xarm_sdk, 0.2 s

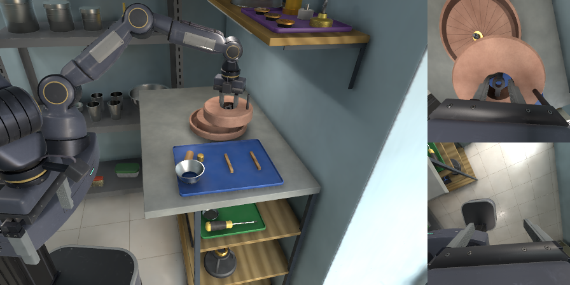R 292 -307 231, 0 0 -100, 0 -100 0, 110. L 606 361 146, 0 0 -100, 96 -27 0, 41. Camera 585 -634 653, -2 83 -56, 100 5 3
right.set_servo_cartesian([292.2, -307.1, 231.1, 179.8, 0.1, 0.0])
right.set_gripper_position(850)
left.set_servo_cartesian([606.3, 361.2, 146.4, 179.8, 0.1, 74.6])
left.set_gripper_position(315)

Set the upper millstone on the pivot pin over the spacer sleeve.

right.set_servo_cartesian([291.6, -307.4, 231.0, 179.9, 0.0, 0.0])
left.set_servo_cartesian([595.0, 395.3, 165.2, 179.9, 0.1, 87.6])
left.set_gripper_position(433)
